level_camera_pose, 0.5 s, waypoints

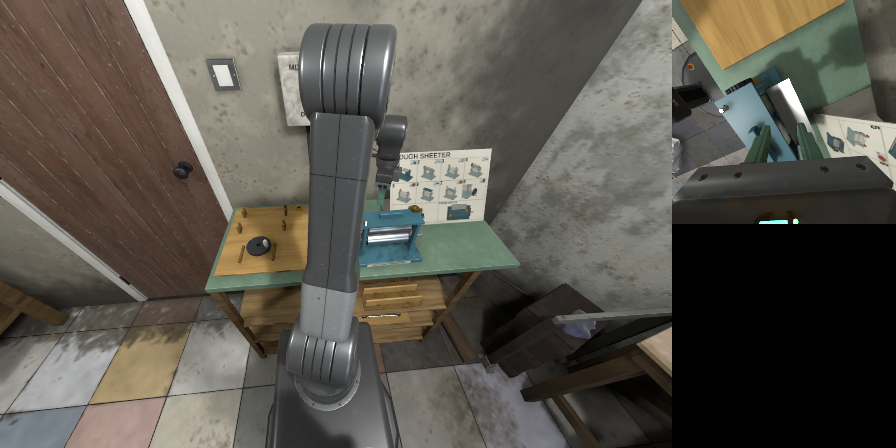R 152 465 602, 0 100 0, 27 0 96, 37. Base. Head -5 44. Camera 684, 0 70 71, 100 0 0
R538616401500600500527500596037 B500500500 E500500

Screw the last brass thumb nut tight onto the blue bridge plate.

R521620405500600500492500600037
